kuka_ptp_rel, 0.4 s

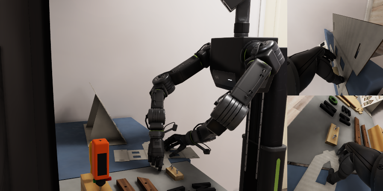R joints 60 4 -96 70 65 -51 -3, 450 98 5, -7 -25 -97, 27 93 -26, 31, tips 13 9 91, 13 69 91, 5 36 63, -8 34 56, -18 33 50. L joints 55 28 -123 111 -37 -50 41, 363 -24 11, 77 -9 -64, 6 100 -6, 59, tips 10 -3 104, 16 -75 105, 4 -75 105, -10 -76 102, -23 -77 91. Torso joints 834. Base. Camera 792 1138 487, -25 -95 -17, -97 25 1

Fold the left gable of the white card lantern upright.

R: PTP_REL {A1 1.00, A2 1.91, A3 0.40, A4 3.64, A5 -0.32, A6 -1.33, A7 1.50}
R: GRIP(30.4)
L: PTP_REL {A1 0.03, A2 -0.02, A3 0.00, A4 0.02, A5 0.06, A6 -0.01, A7 -0.03}
L: GRIP(59.3)
L: SET_thumb({thumb_x 2.0, thumb_y 0.4, thumb_z -0.3})
L: SET_index({index_x 1.2, index_y 0.3, index_z -0.4})
